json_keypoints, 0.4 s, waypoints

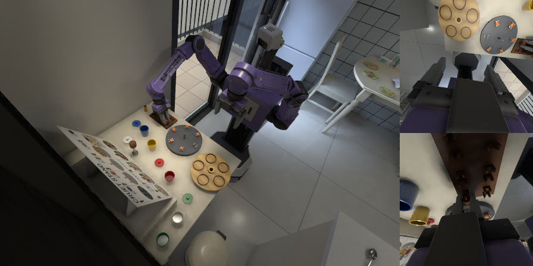R 527 -257 43, -2 34 -94, -100 -7 0, 19. L 483 82 323, 0 0 -100, 0 -100 0, 94. Base. Camera 1000 298 885, -52 -33 -79, -67 73 14
{"right": {"points": [529.5, -298.4, 155.8, 546.1, -255.8, 43.1, 507.4, -258.4, 43.1]}, "left": {"points": [482.6, 81.8, 443.2, 482.6, 24.8, 323.1, 482.5, 138.8, 323.2]}, "base": [0.0, 0.0, 0.000]}

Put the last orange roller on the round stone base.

{"right": {"points": [528.7, -227.8, 215.7, 536.0, -185.9, 103.1, 516.1, -187.2, 103.1]}, "left": {"points": [482.1, 82.0, 443.4, 482.2, 25.0, 323.4, 482.1, 139.0, 323.4]}}
